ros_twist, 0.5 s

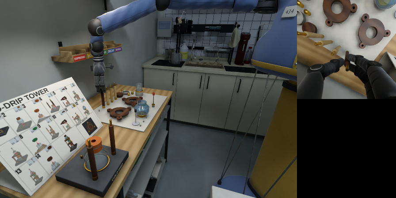R 942 -468 138, 0 -1 -100, 8 100 -1, 6, tips 0 -17 176, 15 11 178, -15 13 178. Base. Camera 873 518 492, -21 -89 -40, -97 23 1

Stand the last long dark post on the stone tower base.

twist: {linear: {x: 0.002, y: 0.013, z: 0.102}, angular: {x: 0.00, y: 0.00, z: 0.00}}
gripper: {position: 0.000}
thumb: {thumb_x: 0.000, thumb_y: 0.000, thumb_z: 0.000}
index: {index_x: 0.000, index_y: 0.000, index_z: 0.000}
middle: {middle_x: 0.000, middle_y: 0.000, middle_z: 0.000}
cmd_vel: {linear: {x: 0.000, y: 0.000}, angular: {z: 0.000}}
